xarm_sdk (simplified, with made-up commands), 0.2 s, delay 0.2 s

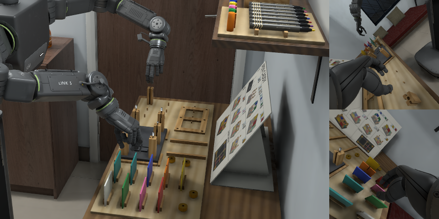R 485 -262 161, 0 0 -100, 100 0 0, 18, tips 13 24 105, 20 55 106, 5 55 105, -8 34 56, -18 32 50. L 463 286 138, 0 -1 -100, 0 100 -1, 32, tips 12 -17 104, 20 -61 105, 6 -62 105, -8 -34 55, -18 -33 50. Base. Camera 726 -1442 868, -11 89 -44, 99 14 4
right.set_servo_cartesian([485.1, -262.3, 161.1, 180.0, -0.1, 89.8])
right.set_gripper_position(195)
right.move_thumb(12.7, 23.7, 104.8)
right.move_index(19.9, 55.0, 105.5)
right.move_middle(5.2, 54.7, 105.4)
right.move_ring(-8.2, 33.5, 55.8)
right.move_little(-17.9, 32.4, 50.0)
left.set_servo_cartesian([462.9, 285.6, 138.2, -179.6, 0.0, 179.9])
left.set_gripper_position(333)
left.move_thumb(12.3, -17.4, 104.0)
left.move_index(20.4, -61.4, 105.0)
left.move_middle(5.8, -61.7, 105.2)
left.move_ring(-8.4, -34.0, 55.1)
left.move_little(-17.9, -32.6, 50.0)
base.move(0.0, 0.0, 0.0)

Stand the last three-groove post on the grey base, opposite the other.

right.set_servo_cartesian([485.1, -261.8, 161.3, 180.0, -0.1, 89.8])
right.set_gripper_position(198)
right.move_thumb(12.8, 23.5, 104.8)
right.move_index(19.8, 54.7, 105.6)
right.move_middle(5.2, 54.7, 105.5)
right.move_ring(-8.2, 33.6, 56.0)
right.move_little(-17.7, 32.6, 50.3)
left.set_servo_cartesian([453.6, 332.2, 108.4, -180.0, 0.1, 179.4])
left.move_thumb(12.4, -17.6, 104.0)
left.move_index(20.3, -60.5, 105.0)
left.move_middle(5.7, -60.9, 105.1)
left.move_ring(-8.4, -34.0, 54.5)
left.move_little(-17.3, -32.5, 49.5)
base.move(-0.2, -0.3, 0.0)
